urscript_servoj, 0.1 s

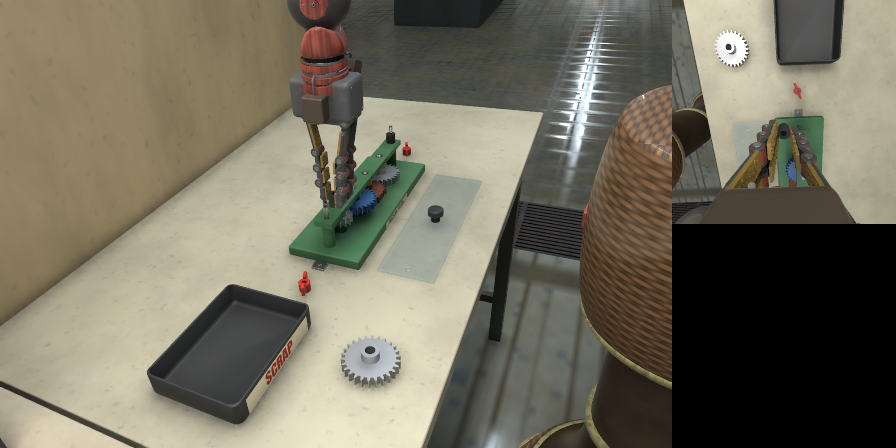R joints -27 22 29 96 -1 32 -72, 524 251 168, 1 0 -100, 98 18 1, 18. Torso joints 351. Base. Camera 83 808 571, 52 -65 -55, -81 -58 -8
servoj([-0.4750, 0.3898, 0.5142, 1.6681, -0.0192, 0.5528, -1.2616])
rq_move(220)
set_torso([0.351])
set_base([0.000, 0.000, 0.0000])

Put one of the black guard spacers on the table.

servoj([-0.5460, 0.3945, 0.5486, 1.6946, 0.0037, 0.4932, -1.2101])
rq_move(236)
